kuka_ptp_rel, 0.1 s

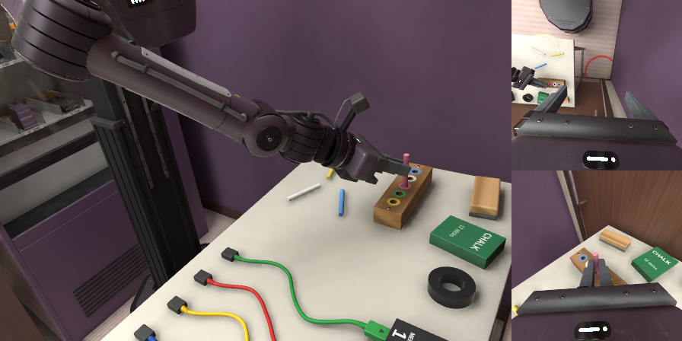R joints 77 20 -123 74 10 -7 -88, 631 61 79, 56 66 -50, 76 -65 -1, 8. L joints -26 142 27 93 -75 45 124, 493 347 391, 0 0 -100, 0 100 0, 110. Torso joints 783. Camera 839 -546 466, -59 64 -50, 78 60 -15

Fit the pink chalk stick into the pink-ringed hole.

R: PTP_REL {A1 -0.31, A2 -0.15, A3 -0.05, A4 -0.42, A5 0.21, A6 0.15, A7 -0.08}
R: GRIP(0.0)
